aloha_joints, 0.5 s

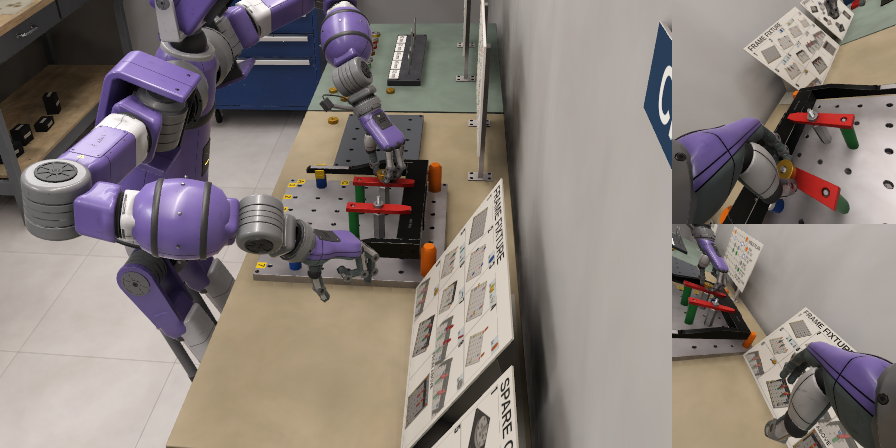R joints 83 102 -76 114 118 -38 -38, 392 -380 164, 14 10 -98, 80 57 17, 62, tips 15 8 124, 23 85 125, 6 85 126, -10 41 66. L joints 128 48 -131 129 50 -38 61, 413 94 102, 0 1 -100, -77 64 1, 21, tips 16 -30 124, 25 -66 125, 5 -65 125, -10 -41 59. Torso joints 496. Base. Camera 557 -1335 924, -15 82 -55, 99 14 -6
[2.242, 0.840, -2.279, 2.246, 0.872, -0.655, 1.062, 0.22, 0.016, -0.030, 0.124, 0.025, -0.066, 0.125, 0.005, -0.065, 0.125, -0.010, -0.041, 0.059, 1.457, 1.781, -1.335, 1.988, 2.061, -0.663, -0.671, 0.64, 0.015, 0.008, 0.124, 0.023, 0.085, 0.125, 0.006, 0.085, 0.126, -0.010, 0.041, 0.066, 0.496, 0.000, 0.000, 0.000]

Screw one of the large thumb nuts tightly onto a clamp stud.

[2.430, 0.727, -2.528, 2.140, 1.331, -0.271, 0.438, 0.07, 0.017, -0.052, 0.116, 0.022, -0.054, 0.121, 0.006, -0.052, 0.120, -0.010, -0.042, 0.057, 1.460, 1.787, -1.331, 1.992, 2.064, -0.666, -0.671, 0.64, 0.015, 0.008, 0.124, 0.023, 0.085, 0.125, 0.006, 0.085, 0.126, -0.010, 0.041, 0.066, 0.494, 0.000, 0.000, 0.000]
